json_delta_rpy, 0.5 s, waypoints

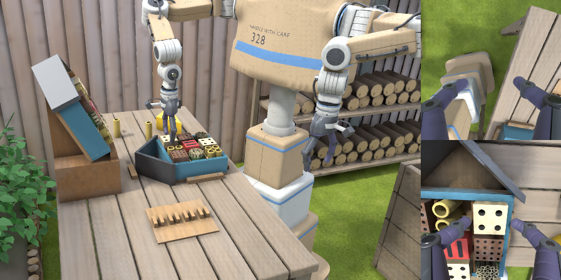R 374 -214 99, 1 0 -100, -41 -91 0, 61, tips 0 -39 146, 0 38 146. L 299 332 190, 0 -1 -100, 99 -15 0, 68, tips 0 42 146, 0 -42 146. Base. Camera 1210 781 715, -65 -62 -44, -70 71 4

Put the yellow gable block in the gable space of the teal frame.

{"right": {"position": {"x": -120.0, "y": -144.4, "z": 19.9}, "rotation": {"roll": 0.0, "pitch": 0.0, "yaw": -0.1}, "thumb": {"thumb_x": 0.0, "thumb_y": -0.2, "thumb_z": 0.0}, "index": {"index_x": 0.0, "index_y": 0.8, "index_z": 0.0}}, "left": {"position": {"x": -0.3, "y": -0.5, "z": 0.3}, "rotation": {"roll": 0.0, "pitch": -0.1, "yaw": 0.0}, "thumb": {"thumb_x": 0.0, "thumb_y": 0.4, "thumb_z": 0.0}}}
